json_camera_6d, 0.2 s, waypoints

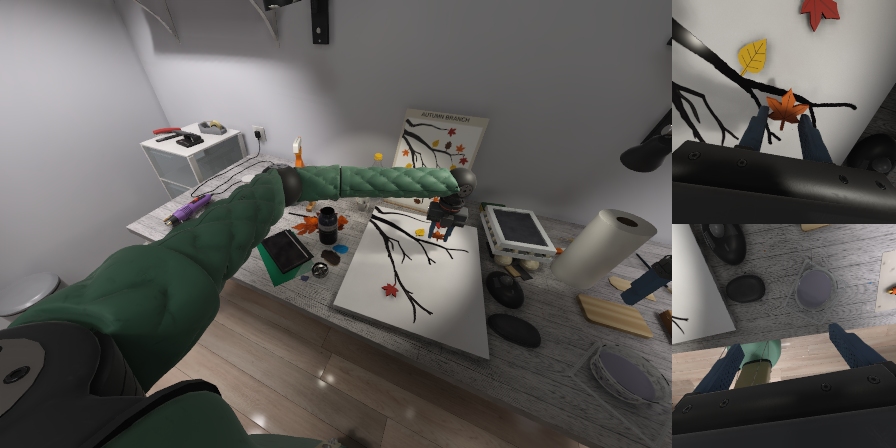R 558 137 382, 1 75 66, 93 23 -28, 110. L 350 41 805, 0 76 66, 94 23 -27, 39. Base. Head 21 41. Camera 1398, -1 -75 -66
{"right": {"position": [0.558, 0.137, 0.382], "rotation": [0.358, -0.615, 0.703, 0.934, 0.229, -0.275], "gripper": 0.110}, "left": {"position": [0.350, 0.041, 0.805], "rotation": [0.354, -0.613, 0.706, 0.935, 0.231, -0.268], "gripper": 0.039}, "base": [0.000, 0.000, 0.000], "head": [0.363, 0.710]}

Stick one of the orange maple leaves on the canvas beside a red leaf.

{"right": {"position": [0.558, 0.137, 0.382], "rotation": [0.357, -0.612, 0.706, 0.934, 0.229, -0.274], "gripper": 0.110}, "left": {"position": [0.402, 0.046, 0.814], "rotation": [0.327, -0.621, 0.712, 0.945, 0.211, -0.250], "gripper": 0.029}, "base": [0.000, 0.000, -0.001], "head": [0.351, 0.705]}
